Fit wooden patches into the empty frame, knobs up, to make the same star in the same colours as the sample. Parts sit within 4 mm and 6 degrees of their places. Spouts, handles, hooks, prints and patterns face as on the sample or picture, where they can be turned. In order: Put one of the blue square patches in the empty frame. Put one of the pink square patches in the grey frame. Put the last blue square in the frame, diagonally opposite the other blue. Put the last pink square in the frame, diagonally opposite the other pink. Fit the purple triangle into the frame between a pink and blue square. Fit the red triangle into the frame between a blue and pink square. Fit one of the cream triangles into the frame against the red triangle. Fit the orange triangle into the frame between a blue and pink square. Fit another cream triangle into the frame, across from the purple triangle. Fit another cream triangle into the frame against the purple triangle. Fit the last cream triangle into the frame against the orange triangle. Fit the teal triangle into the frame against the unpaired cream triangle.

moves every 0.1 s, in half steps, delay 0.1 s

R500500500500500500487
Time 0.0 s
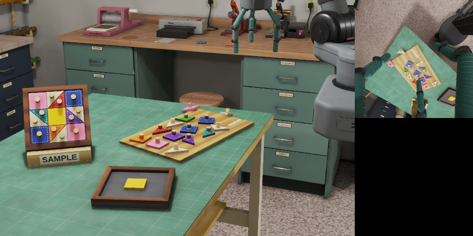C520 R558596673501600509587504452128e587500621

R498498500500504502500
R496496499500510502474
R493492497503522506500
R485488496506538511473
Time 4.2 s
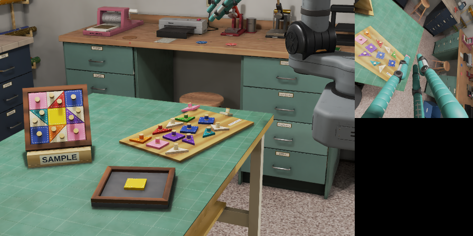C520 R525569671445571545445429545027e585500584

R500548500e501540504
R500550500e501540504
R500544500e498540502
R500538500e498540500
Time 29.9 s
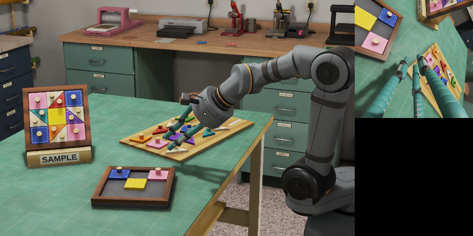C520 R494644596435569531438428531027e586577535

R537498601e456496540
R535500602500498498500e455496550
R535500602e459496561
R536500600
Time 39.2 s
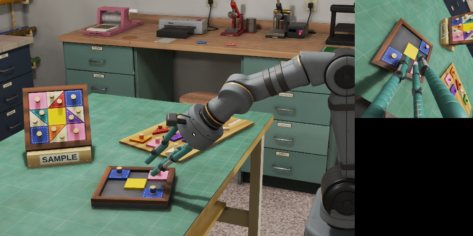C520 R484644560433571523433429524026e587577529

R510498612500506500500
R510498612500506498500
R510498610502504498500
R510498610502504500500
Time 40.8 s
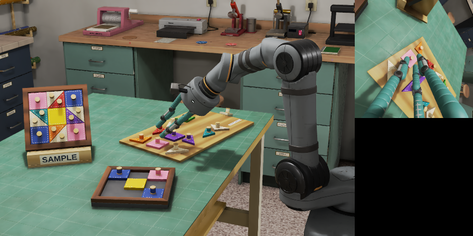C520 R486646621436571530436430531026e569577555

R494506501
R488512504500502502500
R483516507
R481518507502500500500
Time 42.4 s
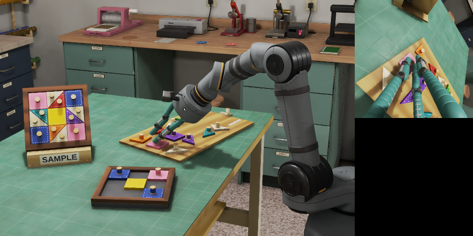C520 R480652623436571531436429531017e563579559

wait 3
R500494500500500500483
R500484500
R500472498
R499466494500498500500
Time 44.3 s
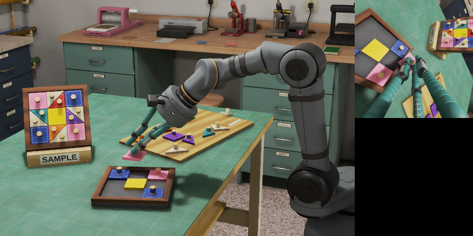C520 R467642577430571511430429511016e569577543

R470498403498480500500
R473498405498482502500
R474502413500484502500
R476506425500486500500
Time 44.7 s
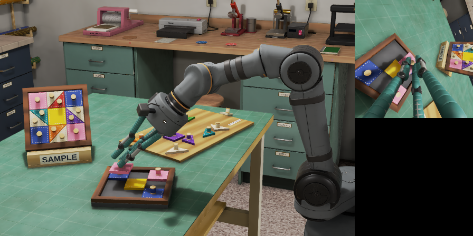C520 R460641553429571500429429500016e567578539

R484506448500490500500
R491508467498492500500
R495506485
R499506496
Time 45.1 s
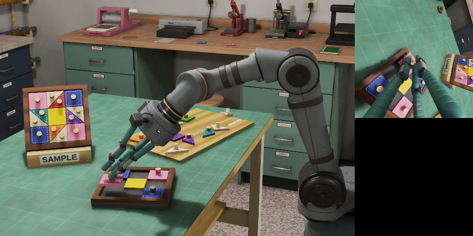C520 R457643543430571495429429495016e565579537

R500504500
R500502502
hold
hold
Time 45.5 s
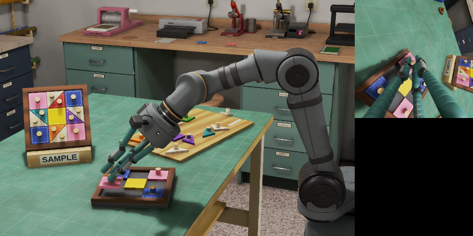C520 R456644543430571494429429495016e565579537

hold
R500506500
R500514500502502500500
R500518500
R500520502
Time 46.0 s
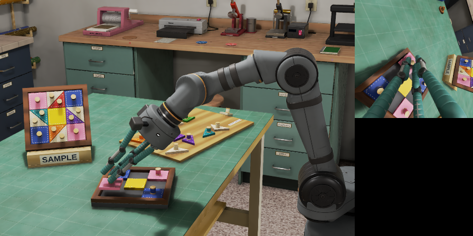C520 R456646543430571495429430495016e564579537

R500520502
R500516500
R500514498
R500512498
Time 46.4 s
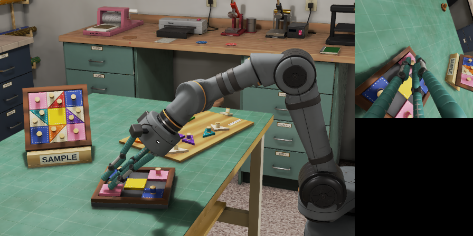C520 R456649543430571496429430495016e563579537

R498508500
hold
R500502500
hold
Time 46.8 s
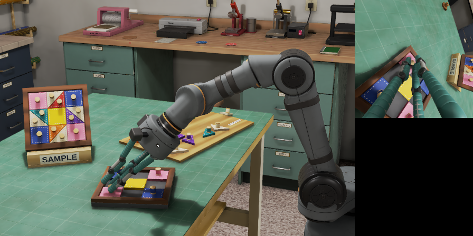C520 R456651543430571496429429495016e563579537

hold
R500502500500500500510
R500502500500500500506
hold
hold
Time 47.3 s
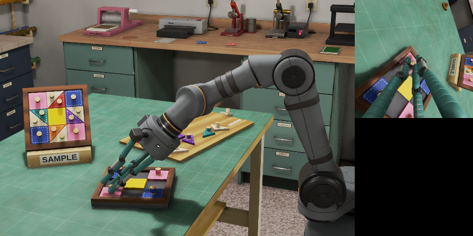C520 R456651543430571496429429495023e563579537

hold
hold
hold
hold
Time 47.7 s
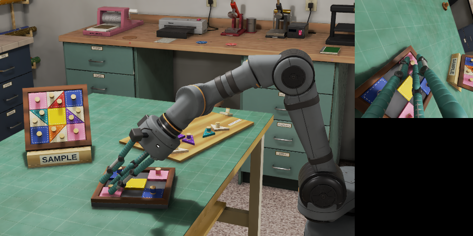C520 R456651543430571496429429495022e563579537

hold
R500494500
R500488500
R500480500
R503472506500502502500
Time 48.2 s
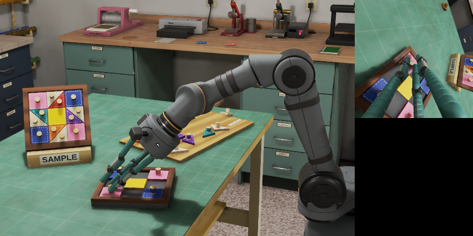C520 R456650543430571496429430495022e563579537

R514474522500512500500
R527478542500522500504
R543486566500534500500
R554494584500544498500
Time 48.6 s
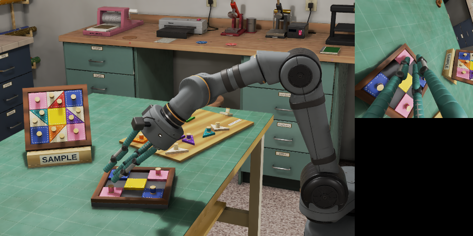C520 R459645548429571502429429501023e567579536

R560498594500548498500
R560498598500550498500
R563498599500552498500
R563498599500552498500
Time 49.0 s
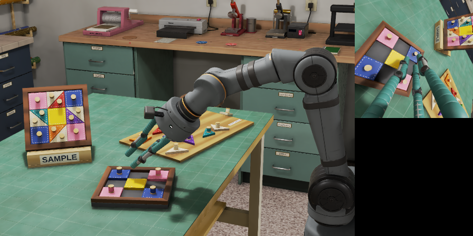C520 R473644570435571527435430529026e576578533

R563500599502552498500
R563500599502550498500
R563498599500550498500
R563498601500552498500
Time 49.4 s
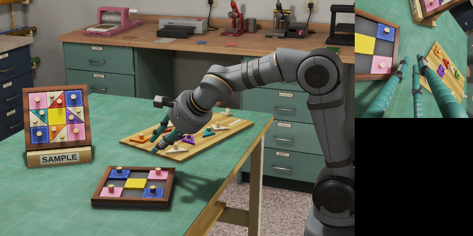C520 R487643591450572549449430551026e576578534

R563500599500552498500
R560502598500550498500
R555504592500546498500
R545506580500540498500
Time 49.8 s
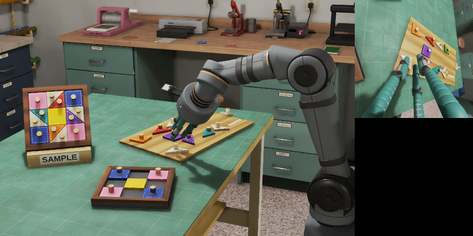C520 R500643613472573563471431567026e570579540

R532508560502528500500
R519508540502516500500
R508508523500508500500
R502506510
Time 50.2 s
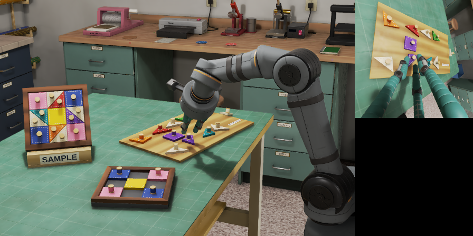C520 R506645625485573567484431571026e565581545

R498504502
R500502500
hold
hold
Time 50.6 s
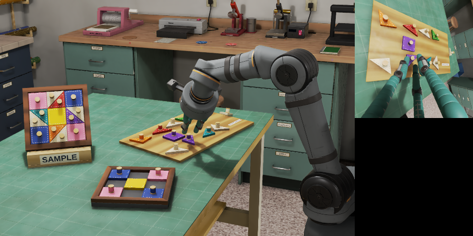C520 R506646626485573567484432571026e565581545

hold
R499506506502500500500
R496514513
R497520517
R497520519
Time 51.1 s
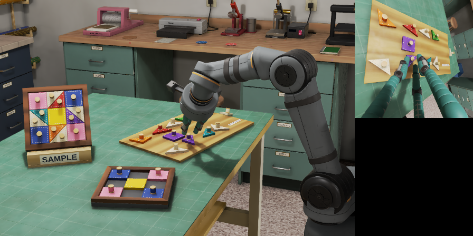C520 R505648627485572567484431571026e563582546

R497518517
R496514515
R498510511
R499506504
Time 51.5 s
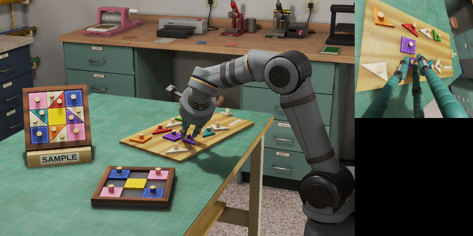C520 R504651631485572567484431571026e561583549

hold
R500500500
R500500500500500500489
hold
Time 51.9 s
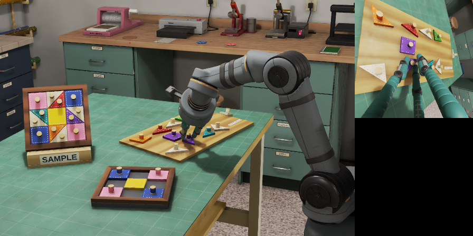C520 R504652631485572567484431571025e561583549

hold
hold
hold
hold
R500494500500500500483
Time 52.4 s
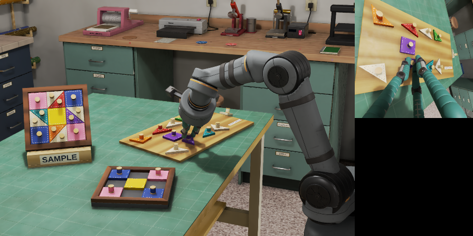C520 R504652631485572567484431571017e561583549

R500486500
R498472500500498500500
R498464498500496500500
R496466488500488500500
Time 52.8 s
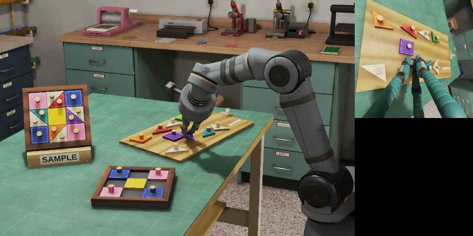C520 R504646631484572567483431570017e563582548

R490474477500478500500
R484484464500466500500
R479494455500458500500
R476496451500452500500
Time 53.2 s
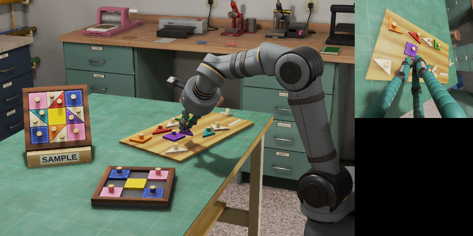C520 R501643624469572562467431564016e570579544

R476498449500450500500
R476498449498450500500
R476498449498450500500
R476498449500448500500
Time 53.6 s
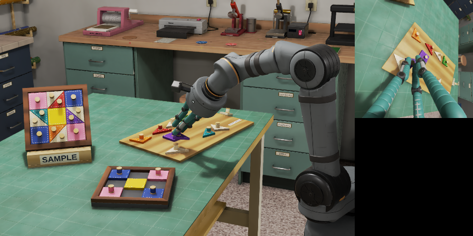C520 R496642612448572546445431548016e576577540

R476500449500448500500e506504501
R473500448498450500500
R473498446498448500500
R473496448498448500500
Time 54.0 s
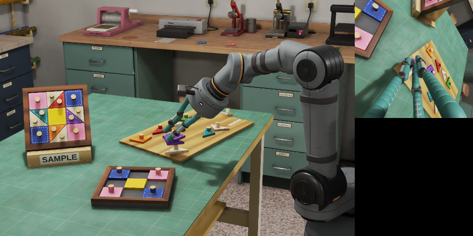C520 R490642601435572523431431523016e577577541

R473496448498448500500
R473498446498448500500
R473500446498448500500
R473500448498448500500
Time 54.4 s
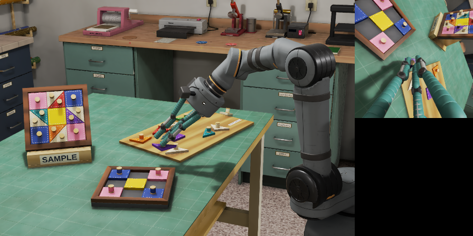C520 R485641589431572497428431496016e572578547

R475500447498448500500
R475500447498448500500e460524539
R475500445498448500500e455530538
R477502445500450500500e454524540
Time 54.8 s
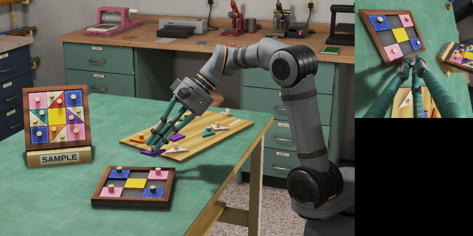C520 R479641577438572470434431469016e564582556

R476502451500452500500e453518536
R477506455498456500500e451520536
R481506458498462500500e454522530
R487508472498472500500
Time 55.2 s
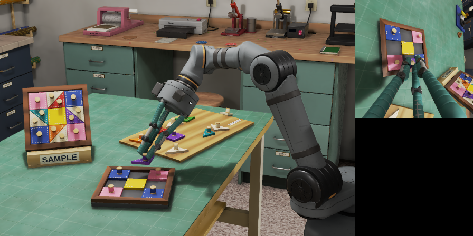C520 R475642567451573451448431449016e553586563

R493510483500484500500
R497508492500494500500
R499504496
R500504500
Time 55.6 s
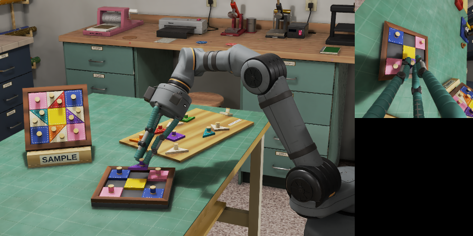C520 R474643565455572448452431446016e550588565

R500504502500500500500
hold
hold
hold
R500506500
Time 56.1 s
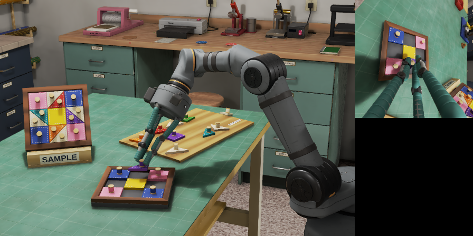C520 R474644565455572447452431446016e550588565

R498512500
R498518500500500502500
R500520500
R500518500
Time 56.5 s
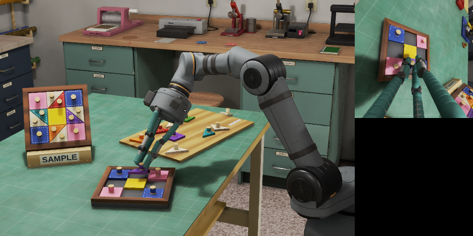C520 R474647565455572447453431446016e550588565

R500516500
R500514500
R502512500
R502508500
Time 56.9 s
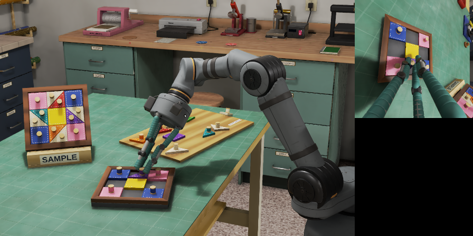C520 R474651565455572448453431446016e550589565

R502504500
hold
R500502500
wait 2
R500502500500500500510
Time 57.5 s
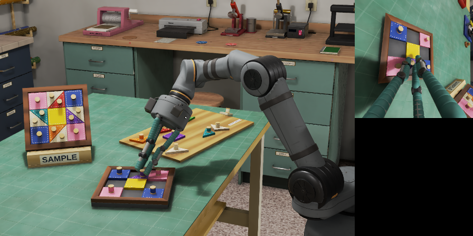C520 R474651565455572448453431446016e550589565

R500502500500500500506
hold
hold
hold
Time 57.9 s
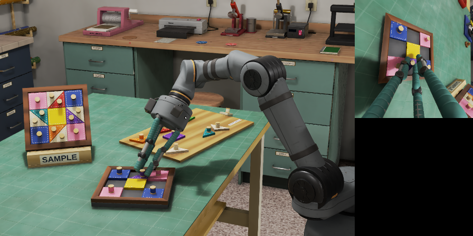C520 R474651565455572448452431446022e550589565

hold
R500494500
R500488500
R500480502
R501472508
R504472526500502500500
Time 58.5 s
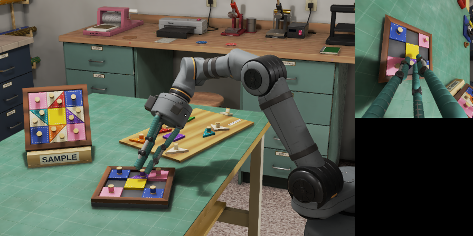C520 R474648565455572448452431446022e551588565

R508480547500506500504
R514488577498510500500
R518494596498512500500
R519498606498514500500
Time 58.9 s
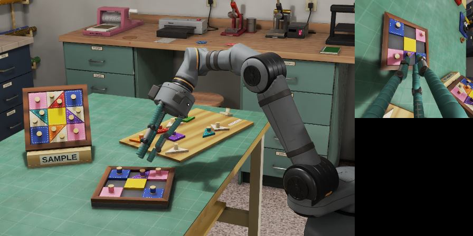C520 R476644578452572450449431449026e551588573

R519500608498514502500
R520500610498516502500
R520498610500516502500
R520498610500514500500e503524568
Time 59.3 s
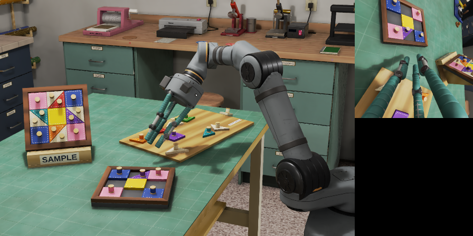C520 R480644602446571455445429456026e552591588

R520500610498514500500
R520500610498516502500
R520500610500516502500
R517498609500516502500
